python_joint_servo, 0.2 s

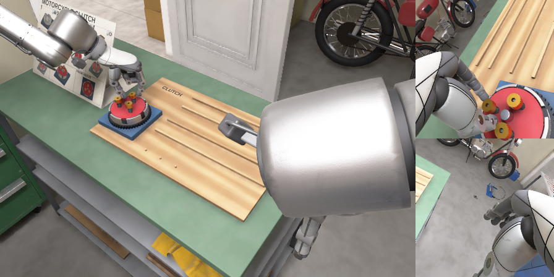R joints 81 93 -57 115 -93 75 -135, 535 -317 304, 0 0 -100, 100 0 0, 104, tips 9 -10 133, 25 112 135, 7 113 135, -11 113 131. L joints 97 86 -122 124 49 -26 60, 597 334 91, -1 1 -100, -92 39 1, 12, tips 15 -30 134, 16 -72 136, 7 -46 75, -11 -44 69. Torso joints 586. Camera 283 -392 659, 45 55 -71, 76 -65 -2
right.servo_j([1.422, 1.630, -0.988, 2.008, -1.627, 1.308, -2.356])
right.gripper.move(0.104)
right.move_thumb(0.009, -0.010, 0.133)
right.move_index(0.025, 0.112, 0.135)
right.move_middle(0.007, 0.113, 0.135)
right.move_ring(-0.011, 0.113, 0.131)
left.servo_j([1.694, 1.501, -2.128, 2.160, 0.856, -0.459, 1.051])
left.gripper.move(0.012)
left.move_thumb(0.015, -0.030, 0.134)
left.move_index(0.016, -0.072, 0.136)
left.move_middle(0.007, -0.046, 0.075)
left.move_ring(-0.011, -0.044, 0.069)
torso.move(0.586)

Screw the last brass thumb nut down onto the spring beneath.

right.servo_j([1.422, 1.629, -0.988, 2.007, -1.628, 1.307, -2.356])
left.servo_j([1.575, 1.478, -1.978, 2.230, 0.677, -0.805, 1.552])
left.move_thumb(0.015, -0.031, 0.134)
left.move_index(0.016, -0.071, 0.135)
left.move_middle(0.007, -0.045, 0.078)
left.move_ring(-0.011, -0.044, 0.070)
